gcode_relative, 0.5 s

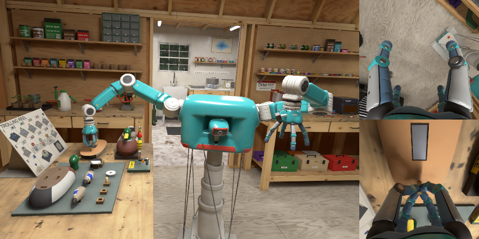R 148 -750 72, 1 1 -100, 51 86 2, 5, tips 0 -9 121, 9 0 121, 0 9 121, -8 0 121. L 509 248 300, 1 0 -100, 0 -100 0, 126, tips 0 73 123, 73 0 123, 0 -73 123, -73 0 123. Base. Camera 1408 -49 569, -97 -13 -23, -14 99 4

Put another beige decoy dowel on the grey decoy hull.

T1 G91 G1 X0.2 Y0.2 Z-6.4 A0.0 B0.0 C0.0 S0.0
